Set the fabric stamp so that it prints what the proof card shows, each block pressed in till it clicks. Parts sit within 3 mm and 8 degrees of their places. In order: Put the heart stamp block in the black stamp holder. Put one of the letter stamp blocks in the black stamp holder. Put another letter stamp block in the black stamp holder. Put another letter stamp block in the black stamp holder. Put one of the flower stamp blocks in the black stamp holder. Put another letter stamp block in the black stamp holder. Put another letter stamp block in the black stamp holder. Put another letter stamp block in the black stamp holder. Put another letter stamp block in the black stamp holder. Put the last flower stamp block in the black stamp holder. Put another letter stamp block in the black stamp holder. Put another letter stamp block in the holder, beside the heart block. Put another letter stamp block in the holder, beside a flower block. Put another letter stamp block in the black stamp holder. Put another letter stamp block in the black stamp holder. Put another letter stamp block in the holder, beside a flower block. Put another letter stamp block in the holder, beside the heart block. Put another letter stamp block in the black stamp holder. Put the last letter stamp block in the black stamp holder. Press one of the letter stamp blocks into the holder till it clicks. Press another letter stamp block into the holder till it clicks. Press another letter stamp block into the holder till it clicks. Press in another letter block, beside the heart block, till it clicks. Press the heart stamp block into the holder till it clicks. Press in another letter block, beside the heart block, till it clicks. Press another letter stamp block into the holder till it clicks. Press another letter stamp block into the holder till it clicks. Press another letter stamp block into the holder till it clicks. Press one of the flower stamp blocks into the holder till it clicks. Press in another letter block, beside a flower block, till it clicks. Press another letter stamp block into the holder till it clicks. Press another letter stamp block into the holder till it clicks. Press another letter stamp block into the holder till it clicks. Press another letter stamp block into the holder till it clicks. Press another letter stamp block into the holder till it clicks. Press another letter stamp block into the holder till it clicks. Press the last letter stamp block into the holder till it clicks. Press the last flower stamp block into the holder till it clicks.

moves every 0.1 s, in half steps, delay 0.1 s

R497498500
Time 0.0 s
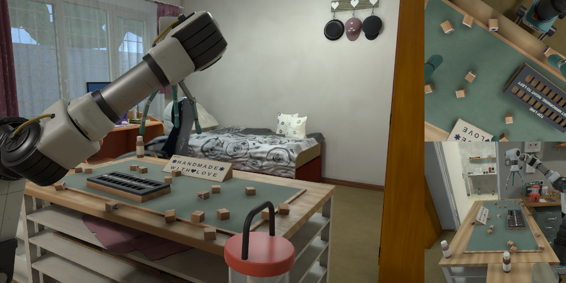C510 R471535522500600500416500554175t500404700i583548700m417548700e492479437

R487492499500502500500
R474482501500508500500
R449464504500514500500
R423446506500522500500
R398428509500530500500
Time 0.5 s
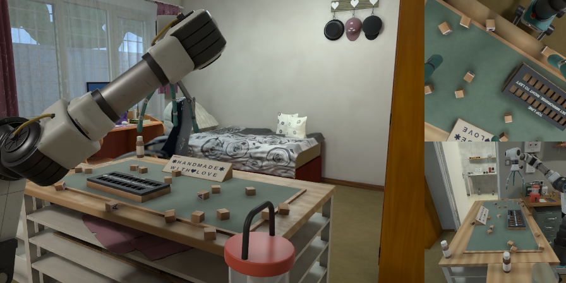C510 R469534522500600500417500556175t500404700i583548700m417548700e491477438

R382416511500536500500
R373410512500538500500
R369408513500540500500e424432532
R366408512500540500500
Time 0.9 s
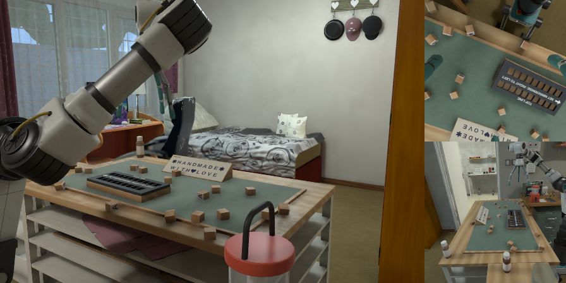C510 R453522524500600500428500570175t500404700i583548700m417548700e483469443

R366408512500540500500
R366406512500540500500
R368406511500540500500e394434524
R372410510500540500500e369424506
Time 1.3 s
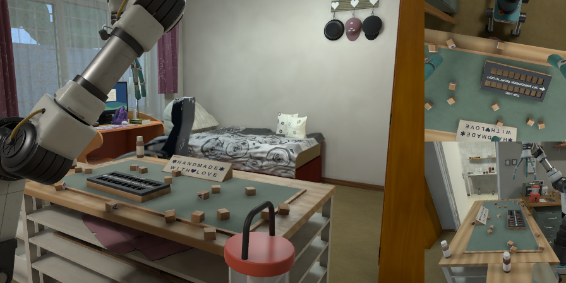C510 R433508526500600500445500583175t500404700i583548700m417548700e469458448

R378416509500538500500e346418487
R397428507500532500500e353430480
R420444508503524500500e380450483
R450464506503516500500e422472487
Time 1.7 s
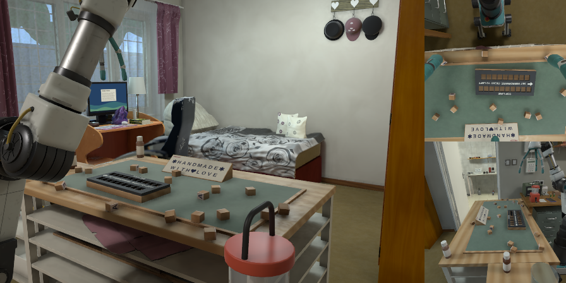C510 R414495527500600499463501593175t500404700i583548700m417548700e446446448

R474480504
hold
R494496499500500500500
hold
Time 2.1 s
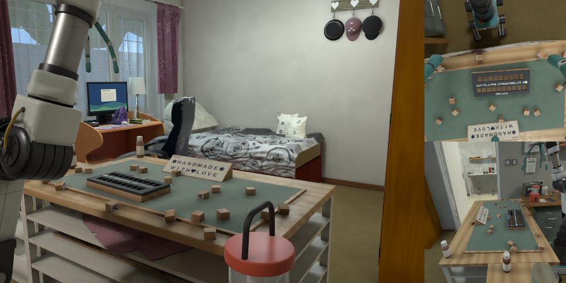C510 R408490528500600500469500595175t500404700i583548700m417548700e436442446

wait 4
R493498497
R492498499
hold
hold
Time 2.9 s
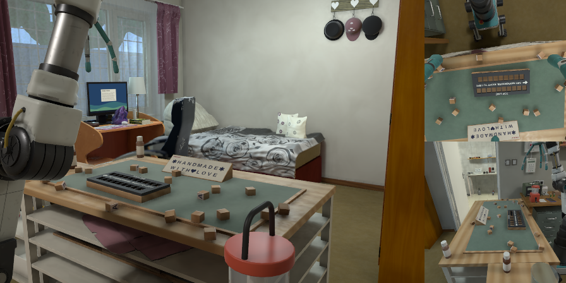C510 R408490528500600500469500595175t500404700i583548700m417548700e436442446

hold
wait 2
R499500498498498501500
R508508497498496501500
R521522495494490502500e540512508
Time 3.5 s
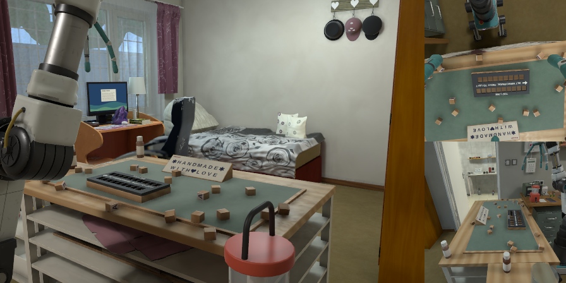C510 R407490528500600500469500595175t500404700i583548700m417548700e436442446

R537538493492484503500e564522513
R553554492489476505500e588536520
R569568490489470505500e611548521
R581582486490464507500e627564522
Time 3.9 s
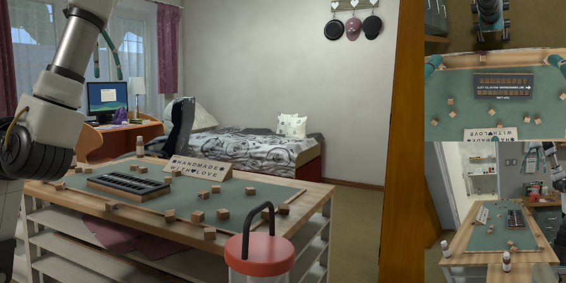C510 R413496527498600495460504592175t500404700i583548700m417548700e444445448

R592592484491460509500e642580519
R600604482494456509500e649598516
R608612479496456508500e652614509
R611620477500458507500e649628499
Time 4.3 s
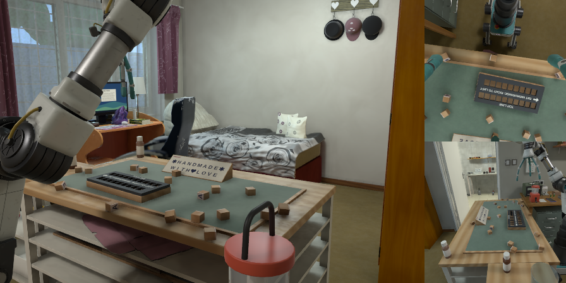C510 R428511524495599490441505581175t500404700i583548700m417548700e464456451

R615622475503460505500e641638488
R613624473508464504500e631646473
R612622471508468501500e615646462
R608618469510472500500e600642451
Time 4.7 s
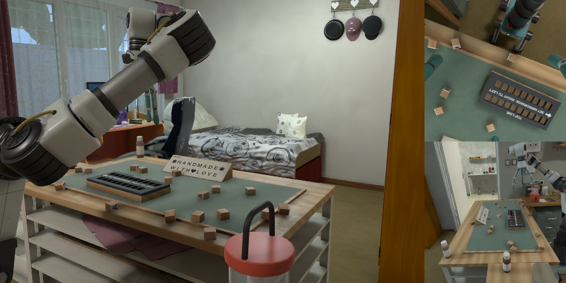C510 R446530521494599491425501566175t500404700i583548700m417548700e486476450

R603610465510478497500e582632443
R595600464511482495500e567622439
R583588465510488493500e552604438
R570574467509490491500e540590442
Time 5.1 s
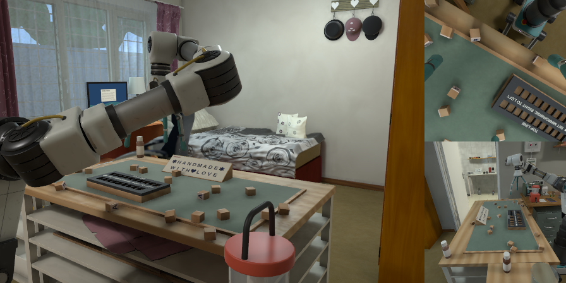C510 R463548516495600496418498557175t500404700i583548700m417548700e501497443

R556558472506494491500e528570450
R541542478e519552462
R524524485502498496500e512534472
hold
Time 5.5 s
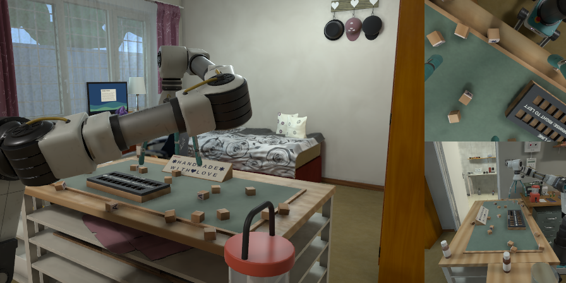C510 R473557512499600500416499554175t500404700i583548700m417548700e506509435

R502502496
hold
R497498500
hold
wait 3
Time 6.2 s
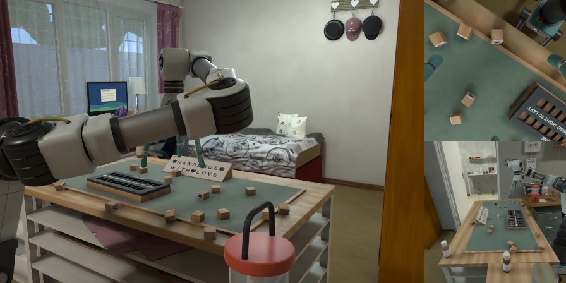C510 R474558512499600500416500554175t500404700i583548700m417548700e507511434

R497498500
R497500500
Re501496492
hold
Re500484490
Re499480488
Re501476487
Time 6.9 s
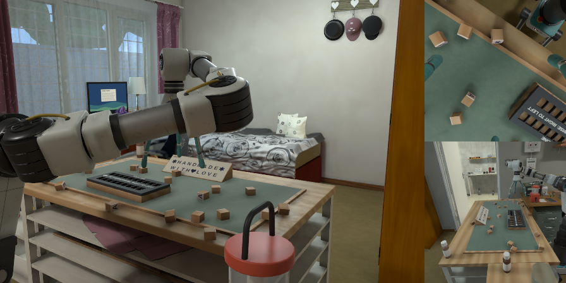C510 R474558512500600500416500554175t500404700i583548700m417548700e507510433

Re499474488
Re501472487
Re501470487
Re501468487
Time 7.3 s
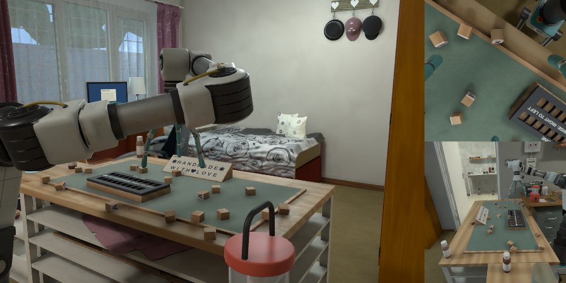C510 R474558512500600500416500554175t500404700i583548700m417548700e506505432

Re501464487
Re501464487
Re501462487
Re502464489
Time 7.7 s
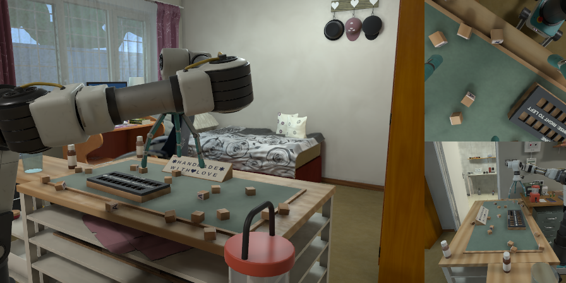C510 R474558512499600500416500554175t500404700i583548700m417548700e506499431

Re502464489
Re503464490
Re501464492
Re501466492
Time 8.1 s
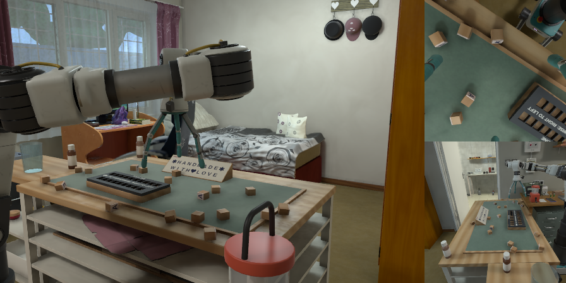C510 R474558512500600500416500554175t500404700i583548700m417548700e507493430

Re501468492
Re501474494
Re501476494
Re501480494
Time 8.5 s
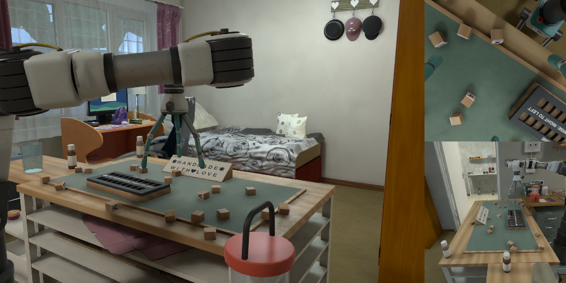C510 R474559512499600500416500554175t500404700i583548700m417548700e507488430

R497496500e501484494
R496494498e501488492
hold
hold
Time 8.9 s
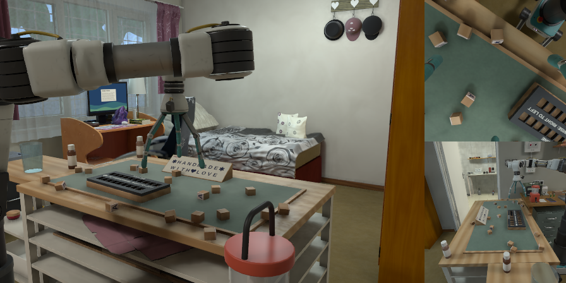C510 R474558512500600500416500554175t500404700i583548700m417548700e507485430

hold
hold
R506502498498492497500t500504500i497498500m503498500
R518508494495484496500t500509500i492495500m508495500
R533514488489468495500t500512500i490494500m510494500
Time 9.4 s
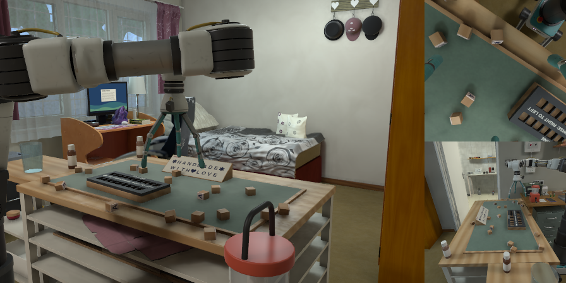C510 R474558511500600500415500553175t500405700i582547700m418547700e507484430

R547520486481452494500t500511500i490495500m510495500
R559524482472432495500t500511500i490495500m510495500
R568528481463414497500t500511500i490495500m510495500
R572528480454398501500t500511500i491494500m509494500e492498555
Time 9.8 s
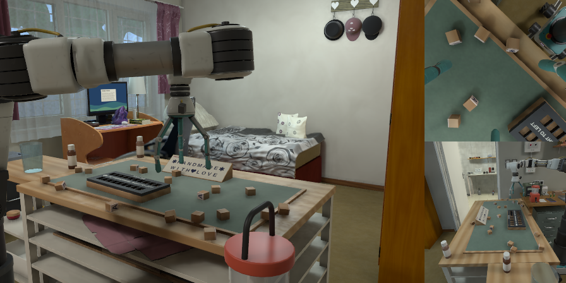C510 R481562509503600492406506533146t500421700i569540700m431540700e507485431

R574530479447386506500t500511500i491494500m509494500e489494564
R574530479443382514500t500511500i491494500m509494500
R574532479438382520500t500511500i490495500m510495500
R574536479434384528500t500511500i490495500m510495500e479494581
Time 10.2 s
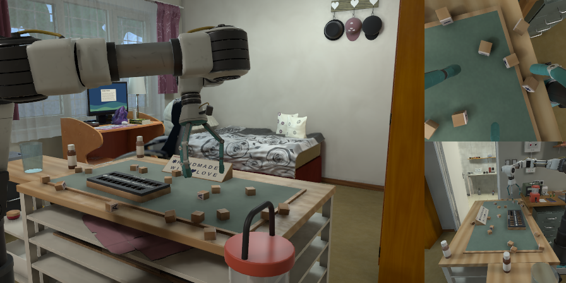C510 R493566505512595471403504475117t500435700i557532700m443532700e505484441

R574540479431388534500t500511500i490494500m510494500e476498583
R572542480432398539500t500511500i490494500m510494500e474502580
R569546480436408541500t500512500i490494500m510494500
R562548480444424538500t500512500i490494500m510494500
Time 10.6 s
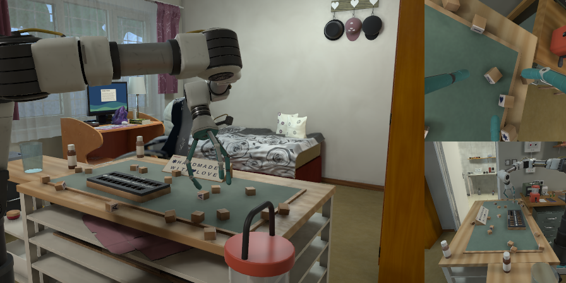C510 R506572500522583448435473429088t500450700i544525700m456525700e502484454

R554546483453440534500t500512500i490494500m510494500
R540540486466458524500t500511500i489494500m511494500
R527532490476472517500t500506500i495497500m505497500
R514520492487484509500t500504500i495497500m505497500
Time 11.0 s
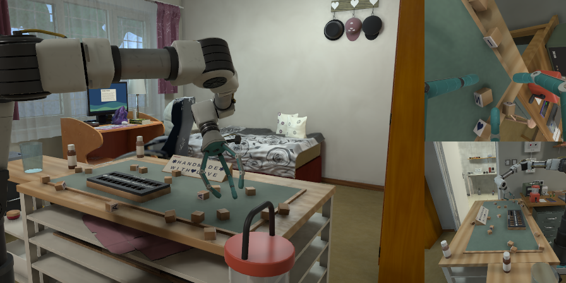C510 R516579497528571435471442424058t500466700i531518700m469518700e498489463

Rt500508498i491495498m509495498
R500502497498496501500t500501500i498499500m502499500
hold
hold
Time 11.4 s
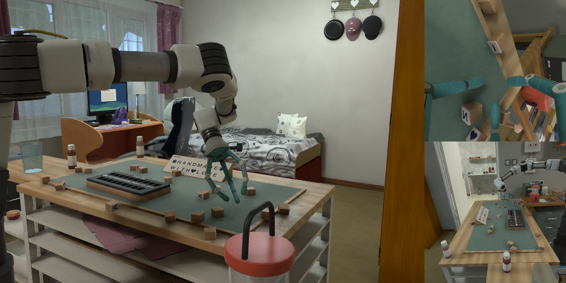C510 R518581496530568433478437426041t500473699i523513699m477513699e497491465

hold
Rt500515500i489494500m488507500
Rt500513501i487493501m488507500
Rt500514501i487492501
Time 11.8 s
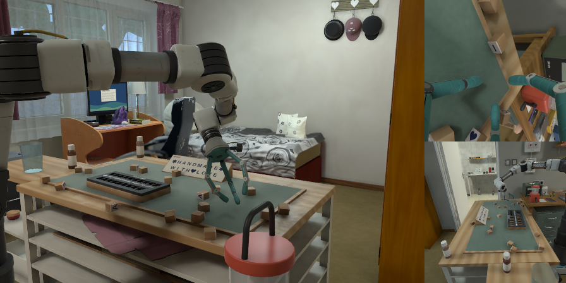C510 R518582496530568433479437426046t500473700i524514700m471517700e497491465

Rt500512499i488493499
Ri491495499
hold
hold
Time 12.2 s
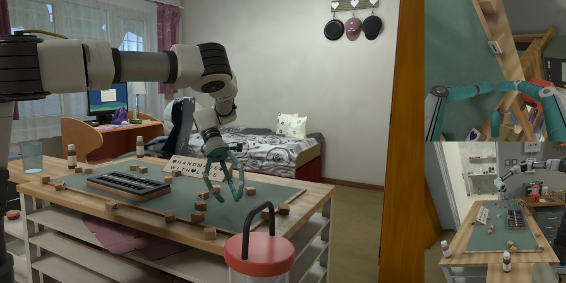C510 R518582496530568433479437426028t500492700i508504700m462522700e497491465

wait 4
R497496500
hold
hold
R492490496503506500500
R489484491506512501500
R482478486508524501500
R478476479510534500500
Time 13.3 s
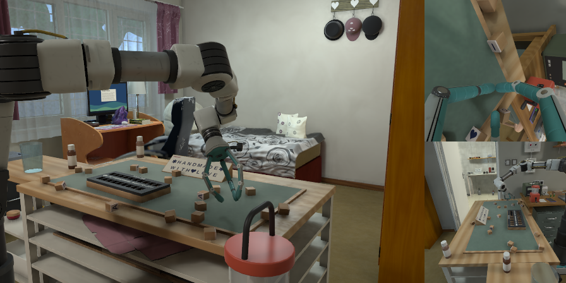C510 R518581496528569433477437425026t500493699i506504700m462522700e498490464

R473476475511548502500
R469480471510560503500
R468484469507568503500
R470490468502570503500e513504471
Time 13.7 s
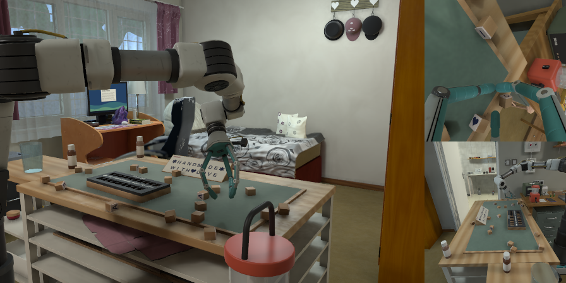C510 R513578492513573433462441429026t500493699i506504700m462522700e500490458

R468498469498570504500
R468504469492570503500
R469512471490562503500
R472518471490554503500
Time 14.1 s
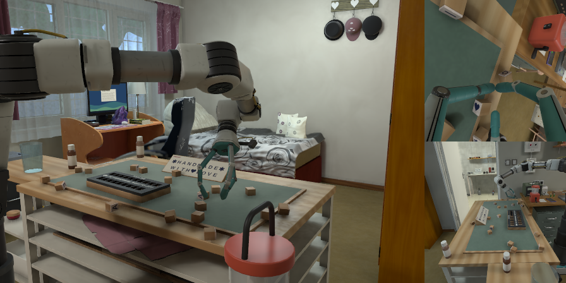C510 R507577488486573433439441447026t500493699i506504700m462522700e502492454

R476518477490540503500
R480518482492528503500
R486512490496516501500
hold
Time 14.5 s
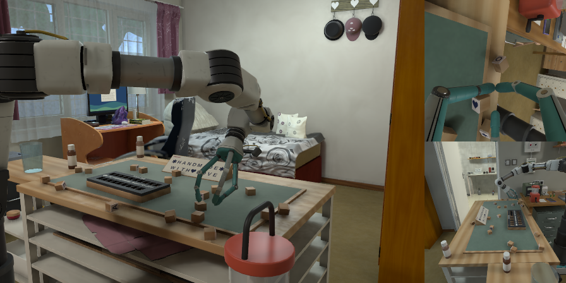C510 R502580484469569435429437468026t500493699i506504700m462522700e503496451

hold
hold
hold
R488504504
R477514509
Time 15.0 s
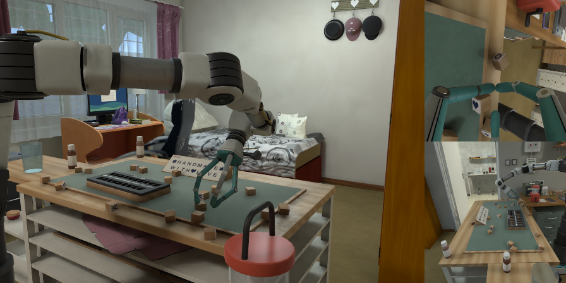C510 R501581483466569436428437470026t500493699i506504700m462522700e503497450

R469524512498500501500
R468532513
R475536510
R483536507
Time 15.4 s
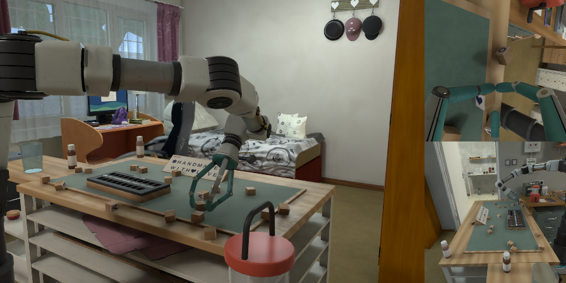C510 R498585485466568435429436471026t500493699i506504700m462522700e502499452

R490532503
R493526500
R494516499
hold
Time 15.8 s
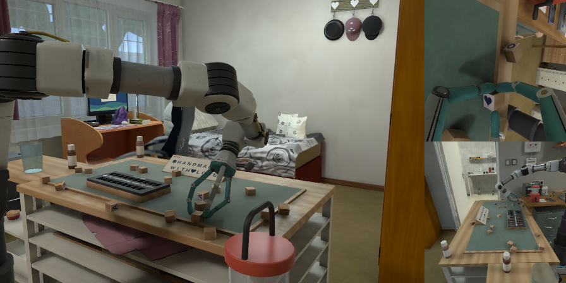C510 R496591486466568435429436471026t500493699i506504700m462522700e501502454

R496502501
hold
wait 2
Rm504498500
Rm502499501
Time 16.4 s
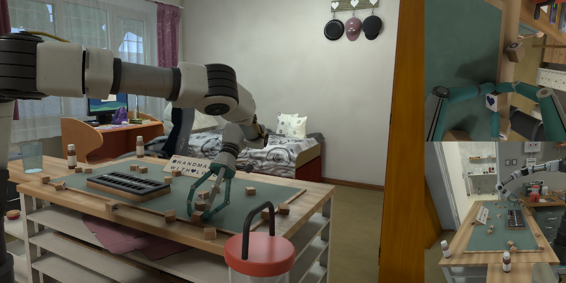C510 R496592486466568435429436471026t500493699i506504700m462522700e501503454

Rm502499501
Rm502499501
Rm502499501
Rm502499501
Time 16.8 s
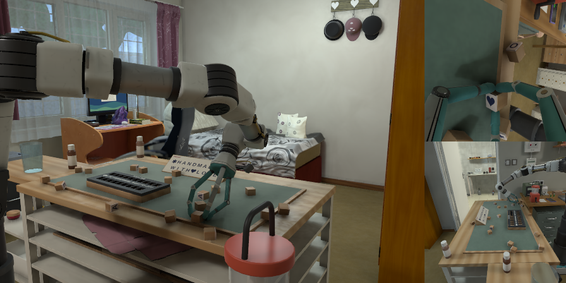C510 R496592486466568435429436471023t500493699i506504700m465520701e501503454

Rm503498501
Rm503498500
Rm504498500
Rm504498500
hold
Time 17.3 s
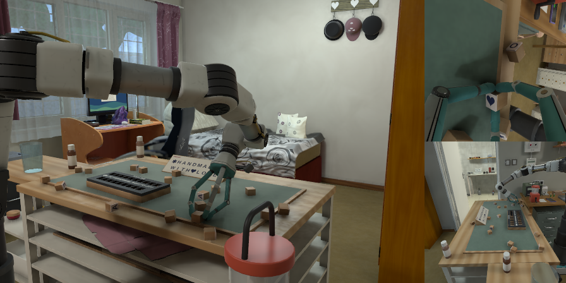C510 R496591486466568435429436471021t500493699i506504700m469518702e501503454

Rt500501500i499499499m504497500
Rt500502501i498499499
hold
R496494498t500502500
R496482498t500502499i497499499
